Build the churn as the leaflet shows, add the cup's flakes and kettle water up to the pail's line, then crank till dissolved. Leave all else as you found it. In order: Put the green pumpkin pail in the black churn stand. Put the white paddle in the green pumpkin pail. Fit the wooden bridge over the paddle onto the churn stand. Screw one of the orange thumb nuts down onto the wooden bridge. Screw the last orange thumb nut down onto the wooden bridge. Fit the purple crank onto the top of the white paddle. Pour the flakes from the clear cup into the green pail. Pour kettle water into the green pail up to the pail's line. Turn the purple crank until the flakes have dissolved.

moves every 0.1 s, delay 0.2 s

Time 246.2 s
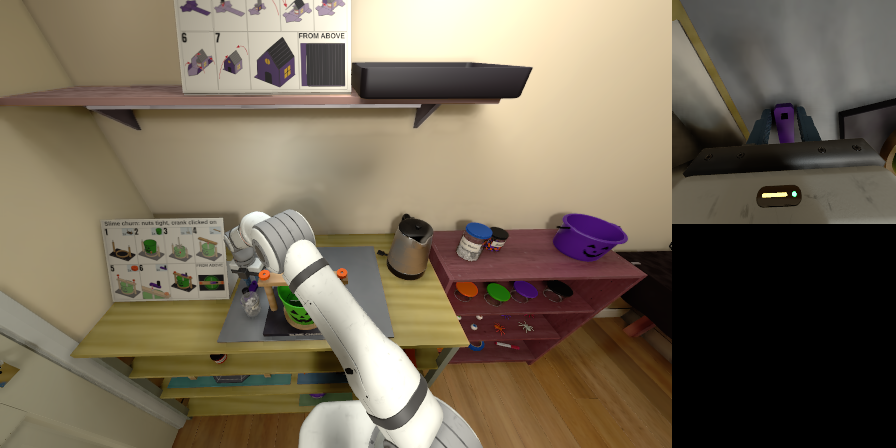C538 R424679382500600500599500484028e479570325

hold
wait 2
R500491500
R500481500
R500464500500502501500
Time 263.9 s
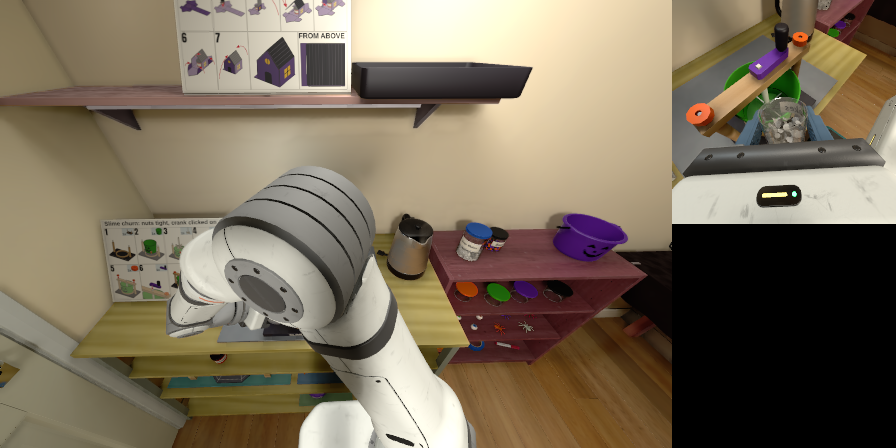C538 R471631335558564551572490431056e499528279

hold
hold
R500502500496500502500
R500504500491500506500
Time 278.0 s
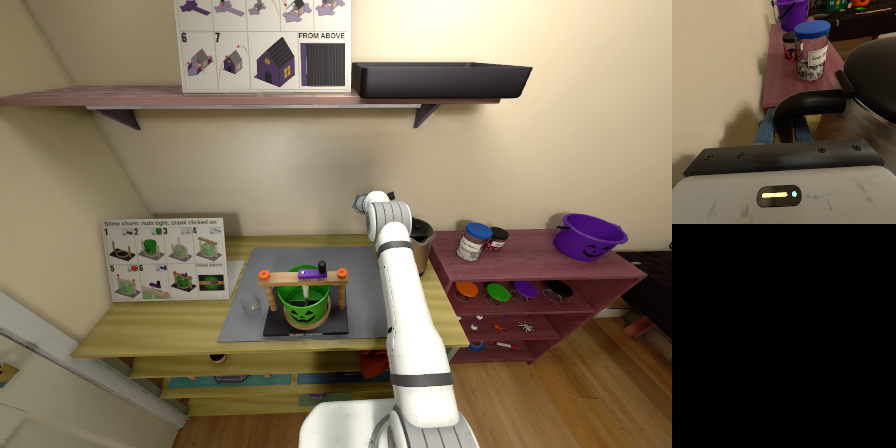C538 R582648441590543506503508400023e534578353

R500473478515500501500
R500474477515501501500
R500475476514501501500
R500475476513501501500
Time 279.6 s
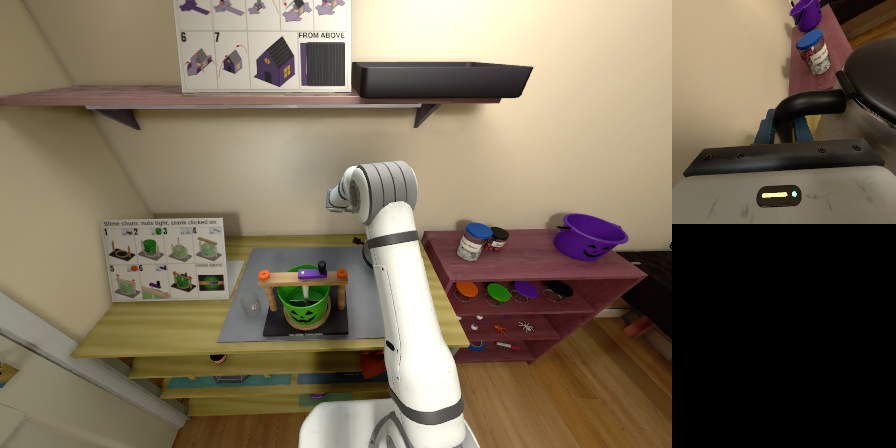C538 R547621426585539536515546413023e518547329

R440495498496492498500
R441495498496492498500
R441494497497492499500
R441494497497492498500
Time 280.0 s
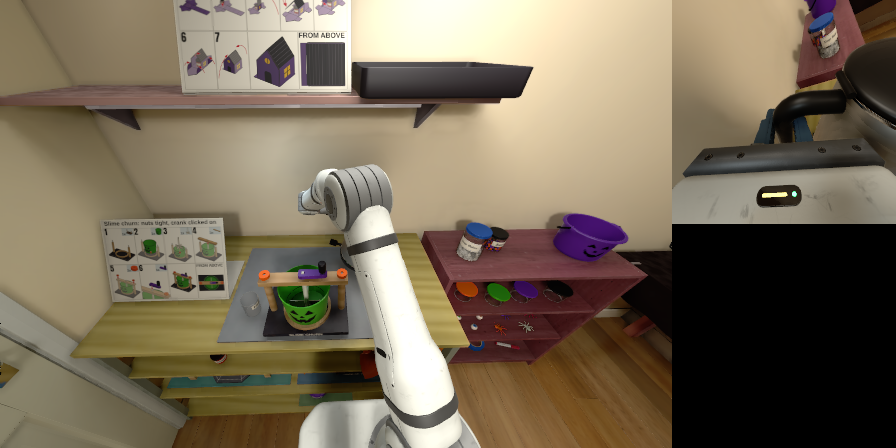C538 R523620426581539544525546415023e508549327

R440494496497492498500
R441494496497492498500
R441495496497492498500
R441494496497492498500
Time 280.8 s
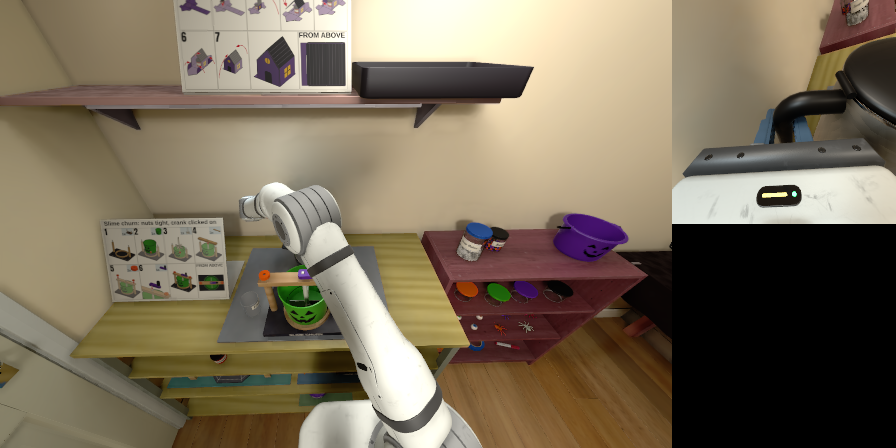C538 R474619424570539560542546422023e487559322

R447493494499493498500
R454493493500494499500
R468491492502495501500
R481489491504496502500
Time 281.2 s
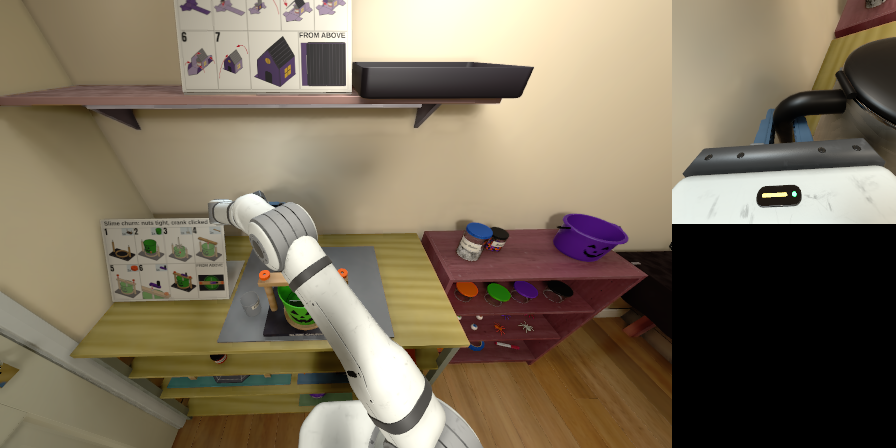C538 R449618422562539568549548427023e477567320

R496487489506497503500
R505487487506499504500
R509486486507500505500
R509486486506501506500
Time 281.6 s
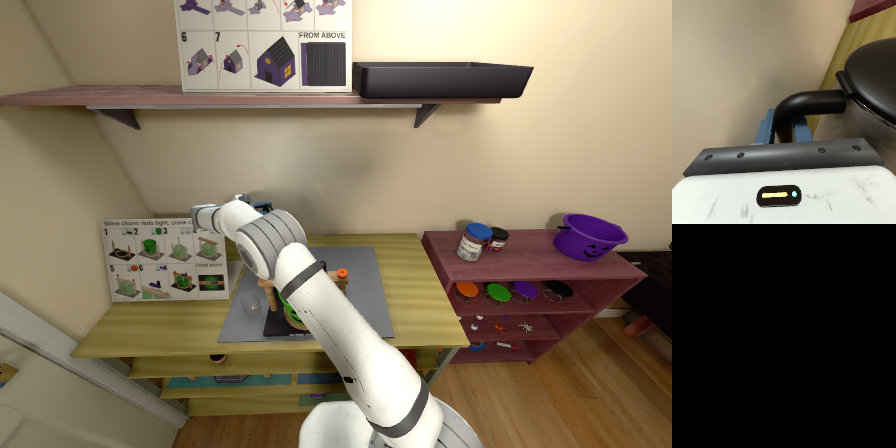C538 R444616419557534575549559436023e477562316

R508486487506501505500
R508486488506500505500
R507486489505500504500
R507488490503500503500
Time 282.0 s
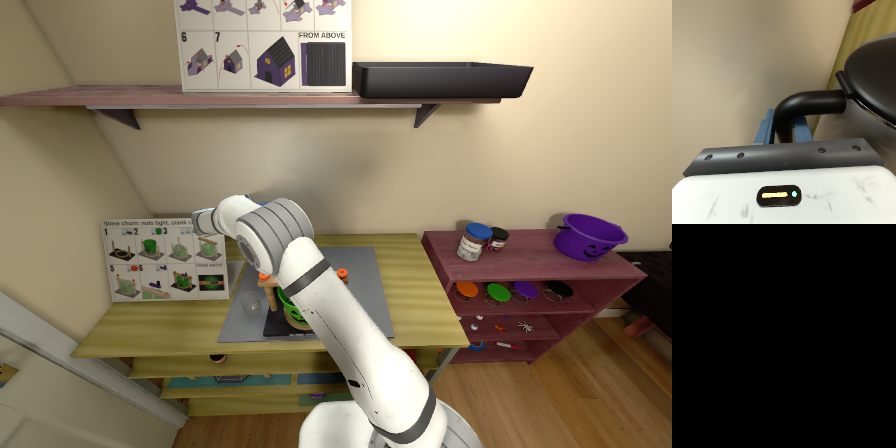C538 R447611415554530579542571444023e481555312

R504491493
R502494496
hold
R500496498500500500500
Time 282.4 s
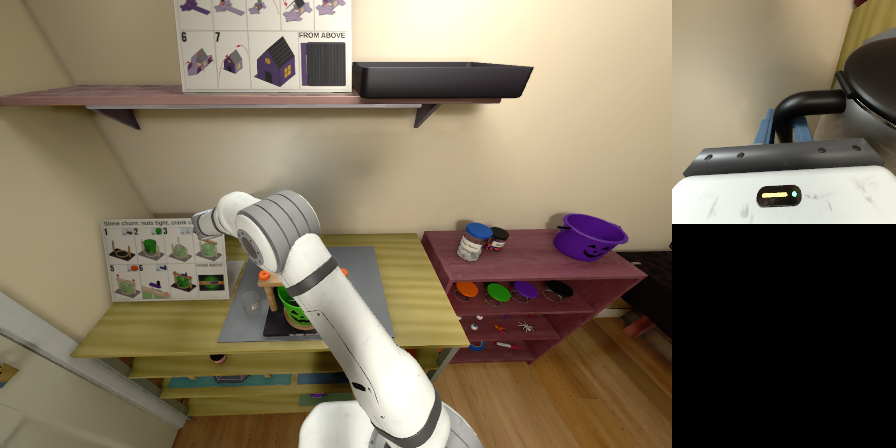C538 R449609412552529580539576448023e483551310

hold
hold
hold
hold
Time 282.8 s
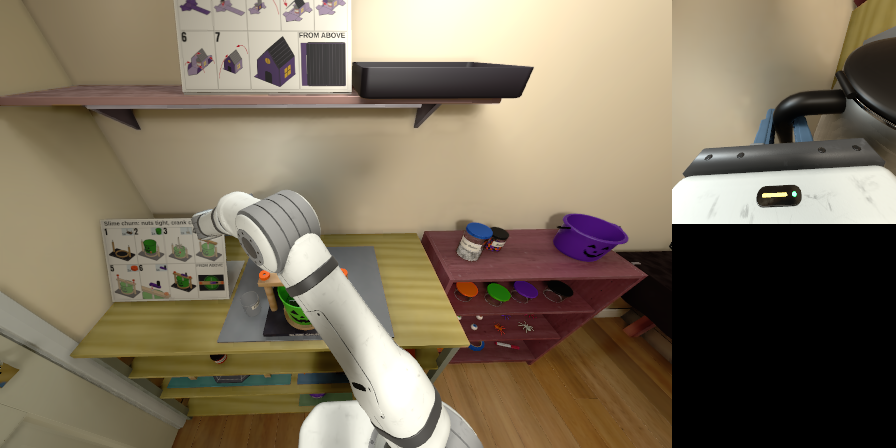C538 R449609412552528580538576448023e483551310

R501495497
R502494497
hold
hold
hold
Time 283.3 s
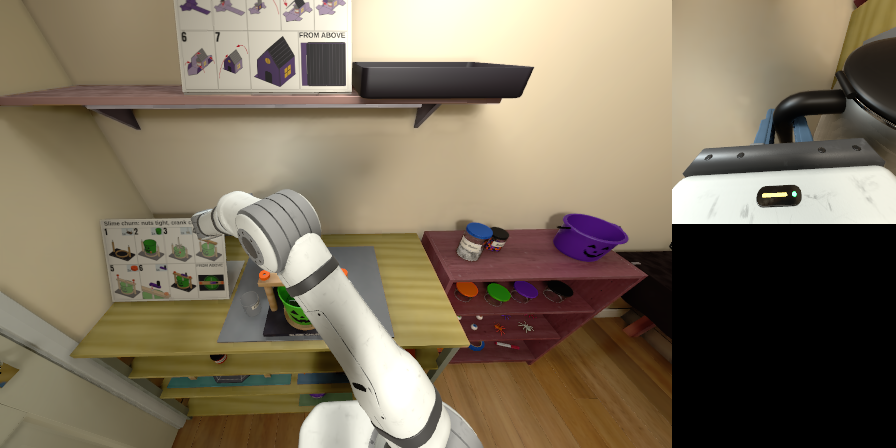C538 R449608412552528580538576448023e483551310

R503493494502500501500
R505490491505500503500
R507486489506500504500
R507485488505501505500
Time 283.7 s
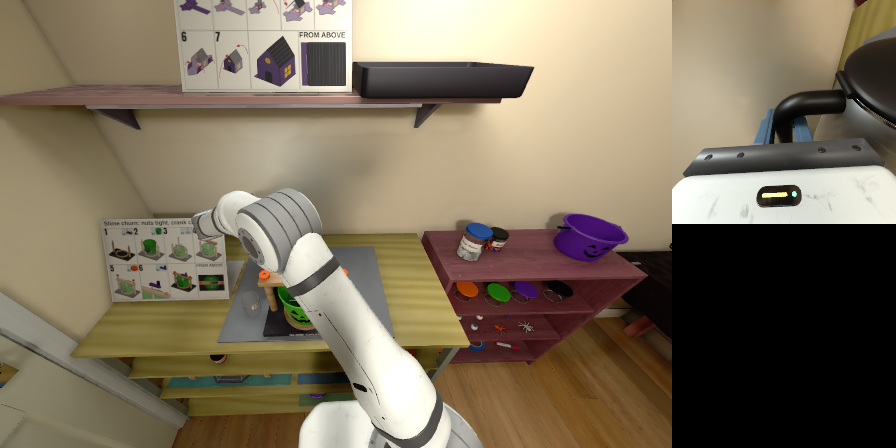C538 R450607411551526582536580452023e484549308

R507485489505501505500
R507486490506500504500
R506488491505500503500
R505489492504500503500
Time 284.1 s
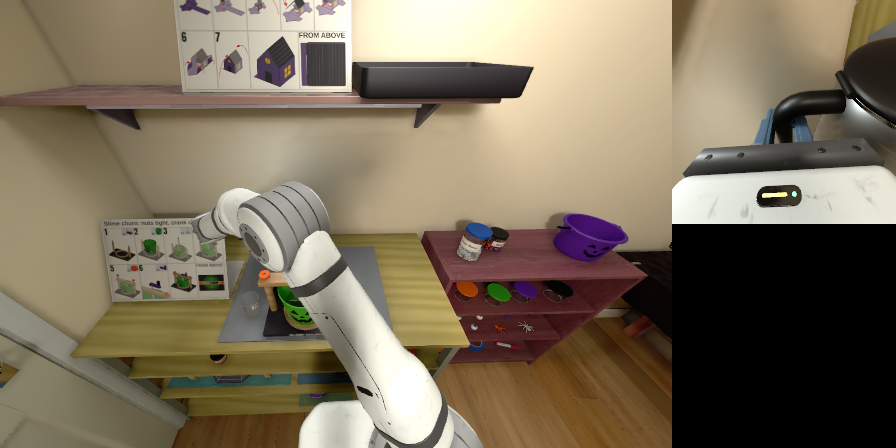C538 R453603407550522584530586459023e487545305

R504490493504500503500
R504491494504500503500
R504492494503500503500
R503492495502500502500
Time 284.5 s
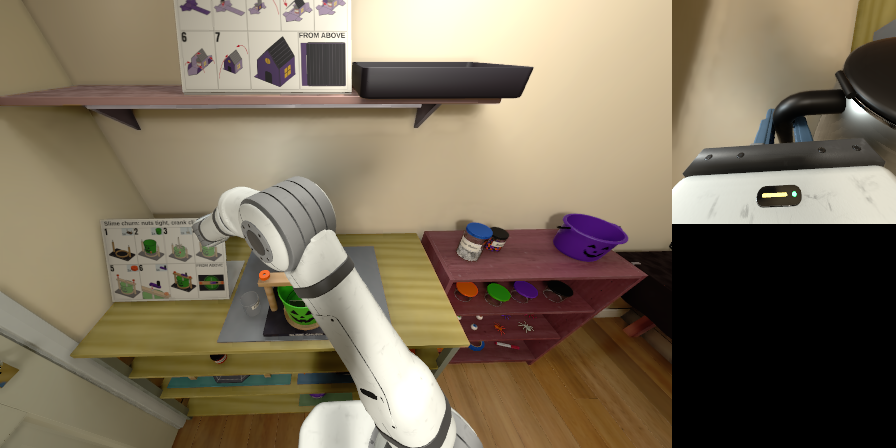C538 R454600405549519585527590465023e489543303

R503493495503500502500
R503494495503500502500
R503493495503500502500
R503492495503500502500
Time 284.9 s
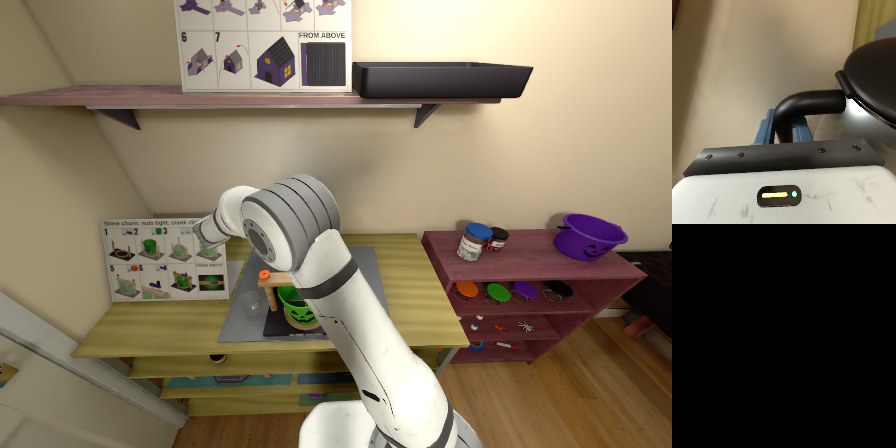C538 R455599404548518586524591468023e490541302

R503493495503500502500
R502493495503500502500
R503493495503501502500
R503492495503500503500
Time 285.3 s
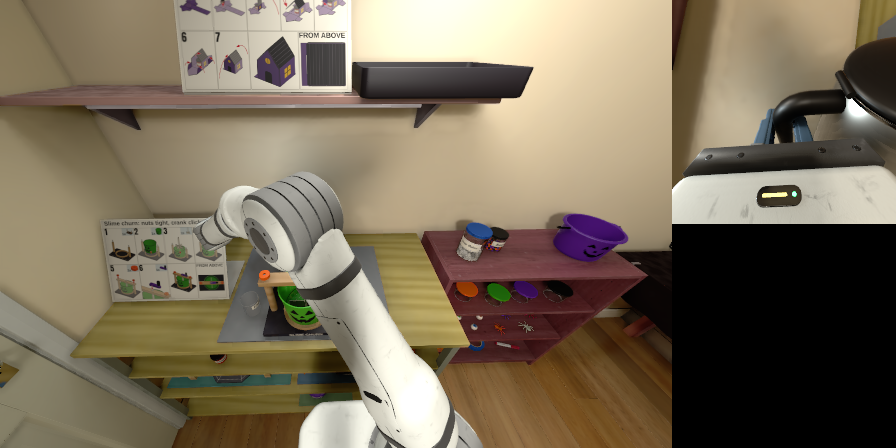C538 R456598402548516586522593470023e491540301

R503493495503500502500
R503493495503500502500
hold
hold
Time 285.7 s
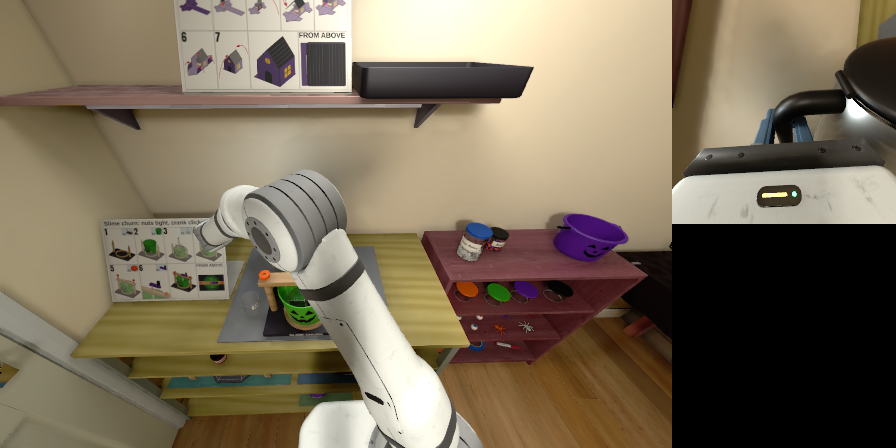C538 R457597401548514587520594473023e491539300

hold
hold
R501494497503500502500
R502493496
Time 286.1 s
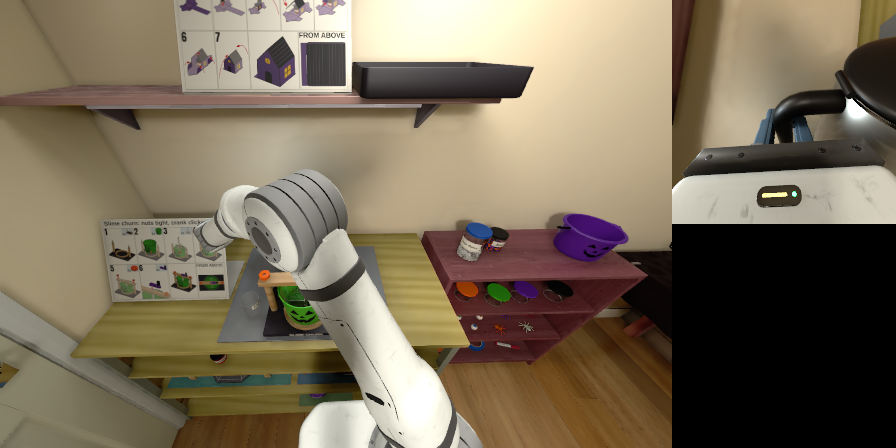C538 R457597401548514587520594473023e492539300

R503492495503500503500
R503493494503500502500
R503493495504500503500
R503494495503500502500
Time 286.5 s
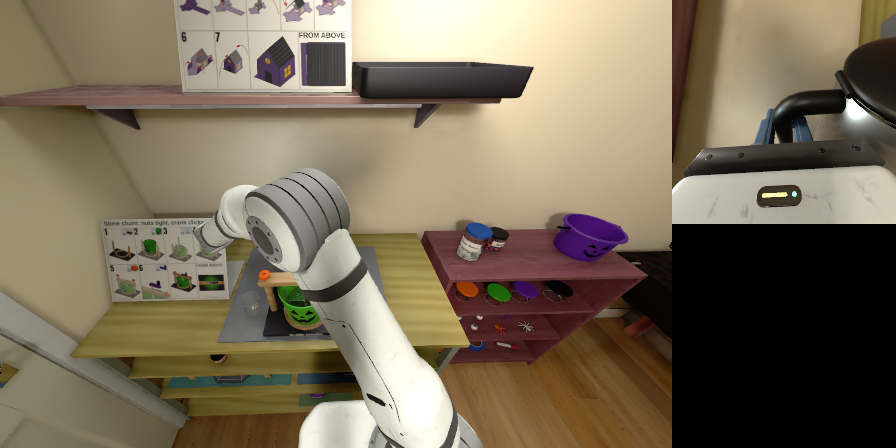C538 R458595400548513587518596476023e493538299

R503493495503500503500
R504493495504500502500
R503493495504500503500
R503494496
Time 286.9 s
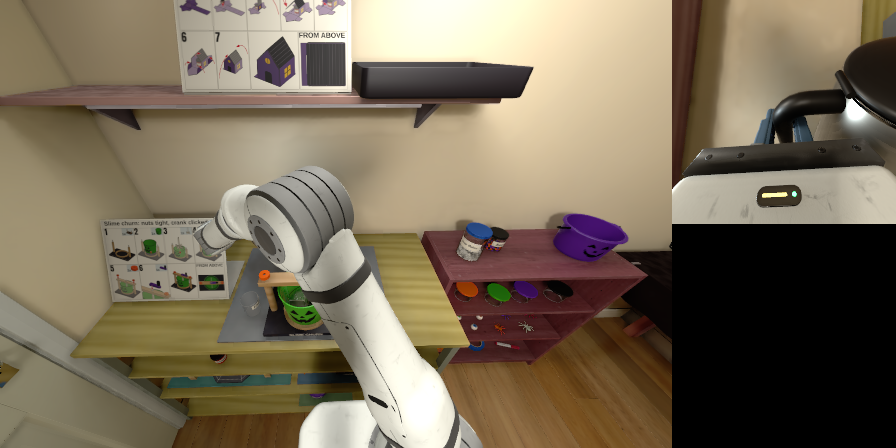C538 R459594398547511588516597480023e493537298

R502494496503500502500
hold
hold
hold
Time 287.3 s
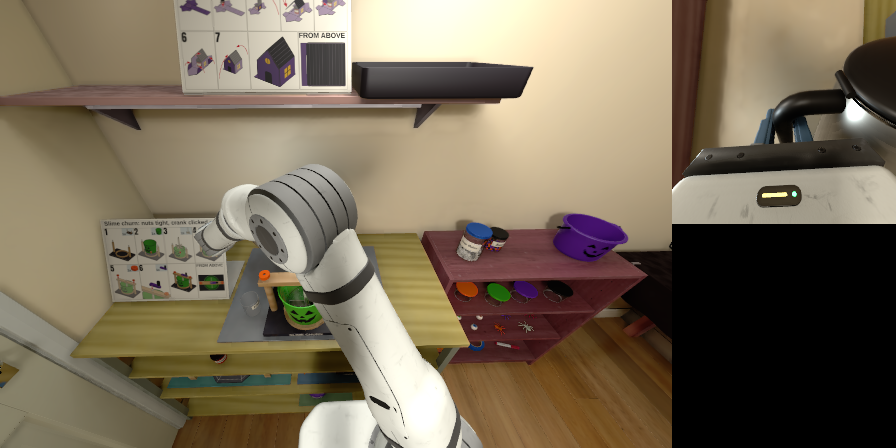C538 R460593398547510588514597482023e494536297

hold
R502495497502500502500
R502495496503500503500
hold
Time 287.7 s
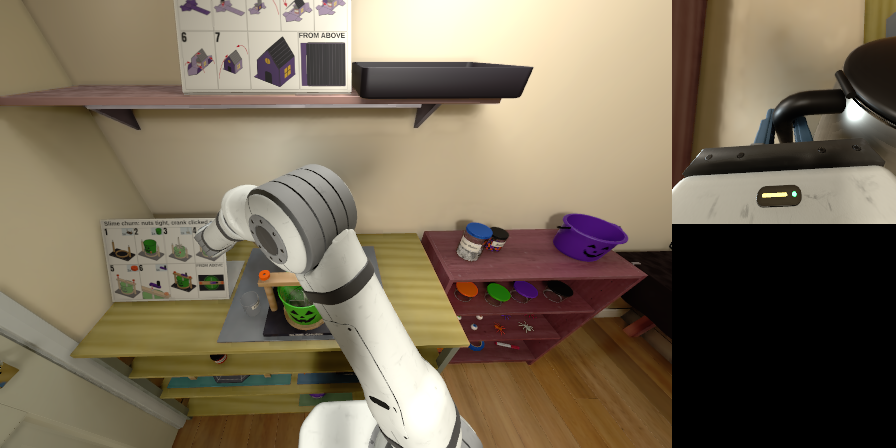C538 R460593397547510588514597481023e494536297

R501496498
R501496499
hold
hold
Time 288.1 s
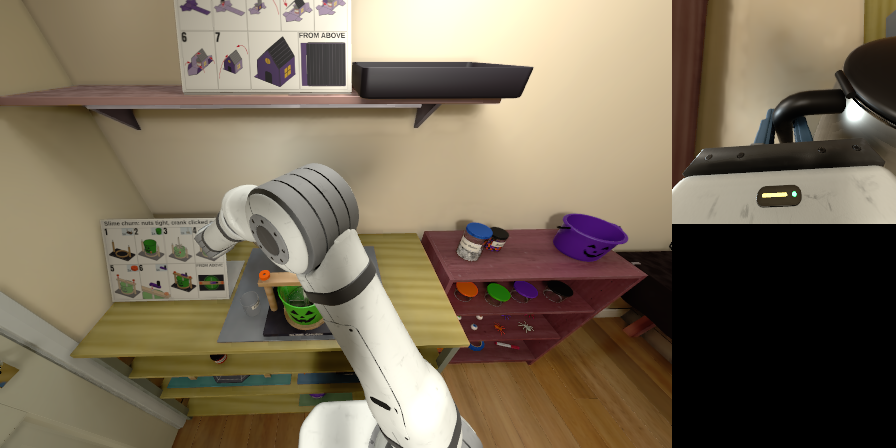C538 R460593397547510588513598482023e495536297

R497500504499500499500
R493505509495500496500
R489511515492500494500
R486513517490500492500
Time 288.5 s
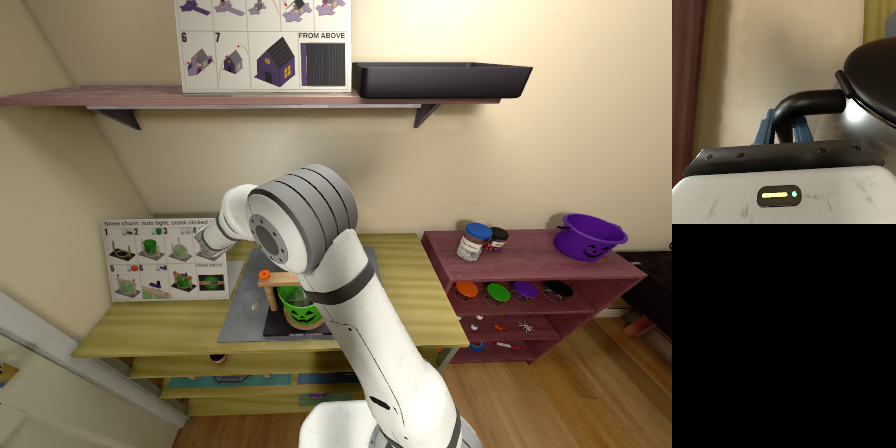C538 R459595399548512587516596478023e493537298

R486515518489500492500
R487515517489500491500
R489513515490500492500
R491511511491499493500
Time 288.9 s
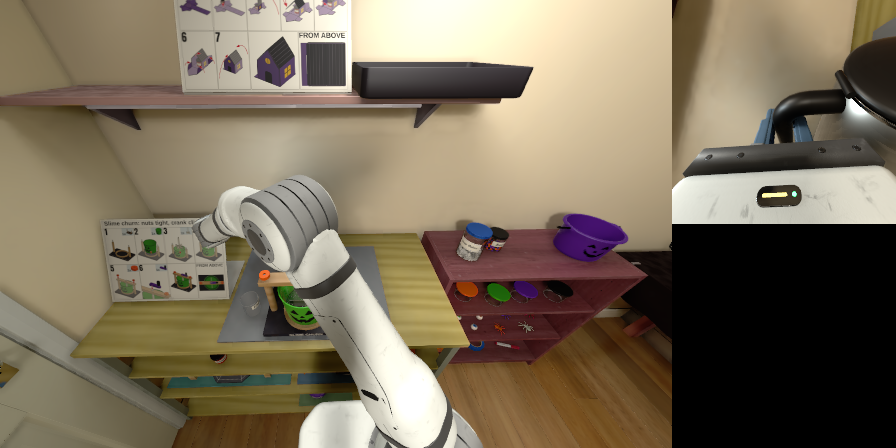C538 R453602406550521584528588461023e488544304

R493508508493499495500
R495505506495500496500
R497501503497500497500
hold
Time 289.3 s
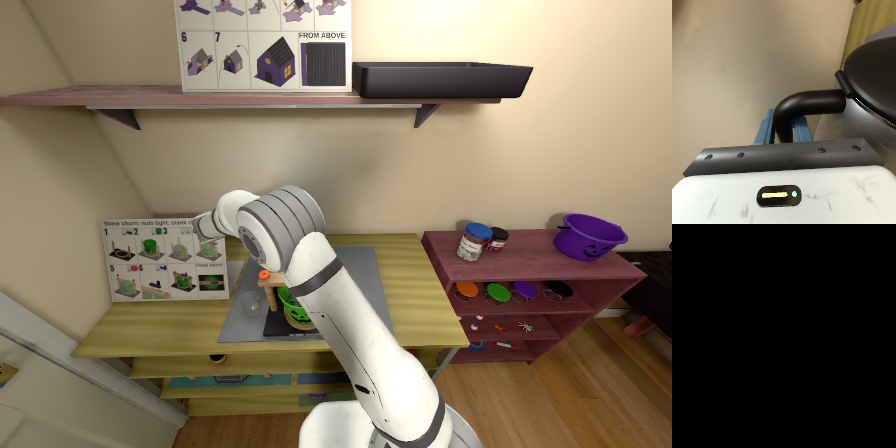C538 R450607411552526581535580452023e484550309

hold
R501495497498500499500
hold
hold
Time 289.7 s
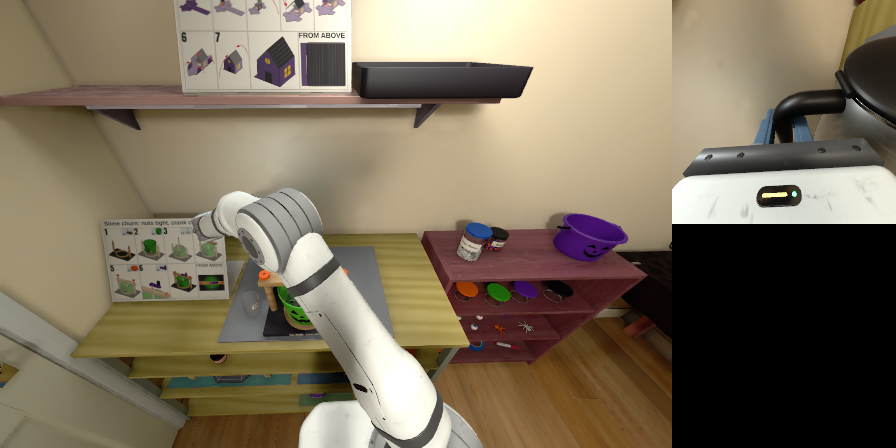C538 R450607411552527581537579450023e484550309

hold
hold
hold
hold
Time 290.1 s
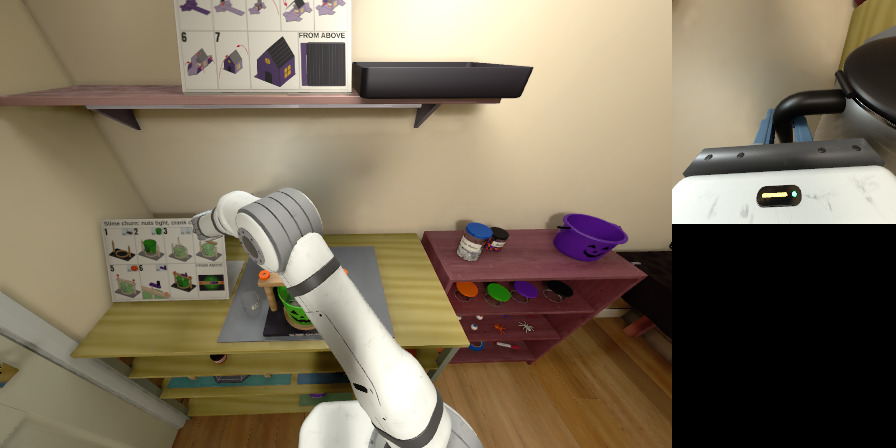C538 R450607411552527581537579450023e484550309

hold
R500497498499500499500
hold
hold
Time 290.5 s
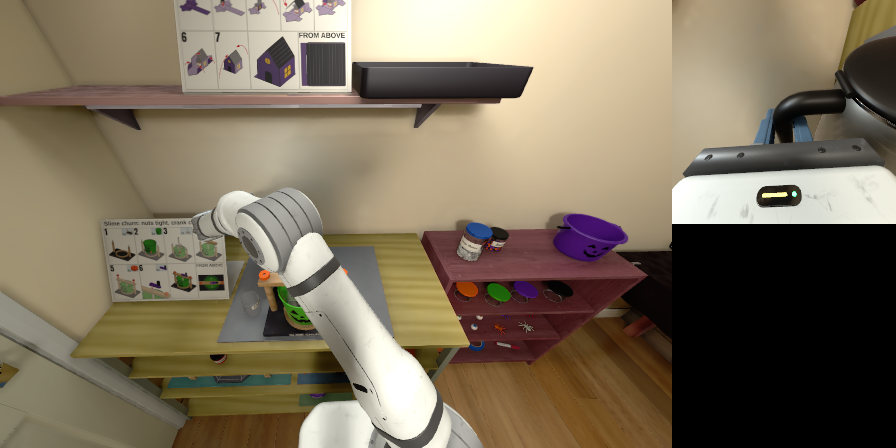C538 R450607411552527581537579450023e484550309

R498500503496500497500
R495504507492500494500
R492509511489500492500
R490510512488500491500
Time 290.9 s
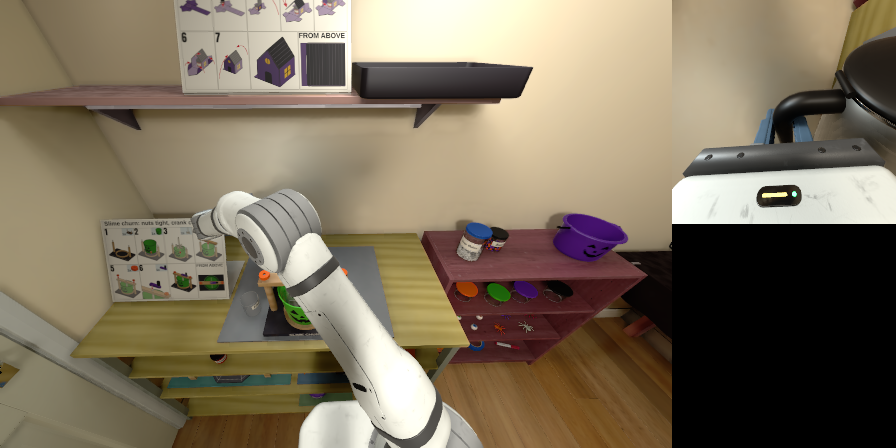C538 R449609413553530579540574445023e482552311

R490510512487500490500
R491509512487499489500
R497508511488500490500
R505506510489501491500
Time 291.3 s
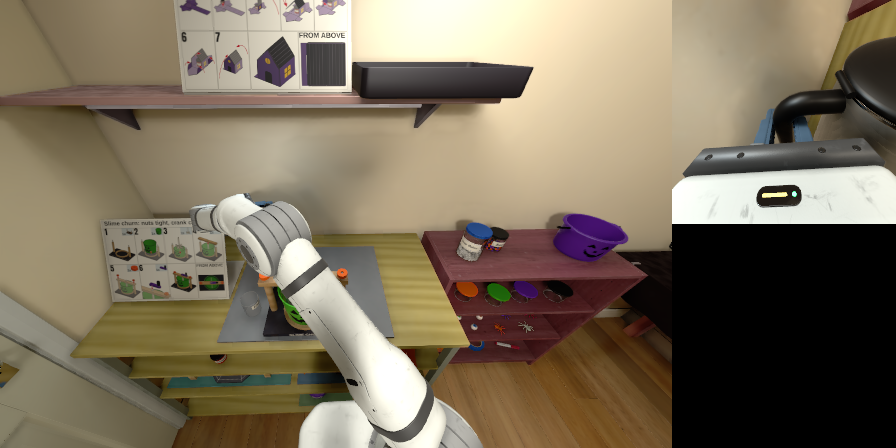C538 R445614418558536573548557434023e477562316

R520503508491503493500
R534501506494504495500
R548499503495505496500
R555498501496507498500
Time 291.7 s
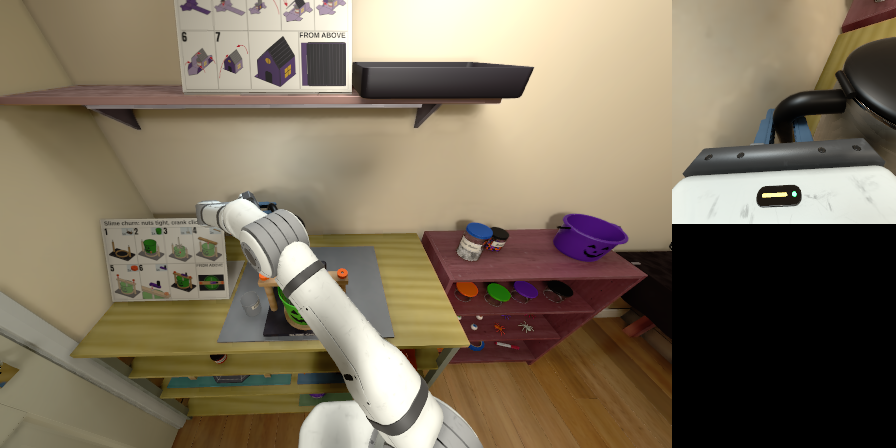C538 R451618422563538568550546427023e478565321

R558498501496508498500
R558498501497508499500
R559498501497508498500
R559498500496508499500
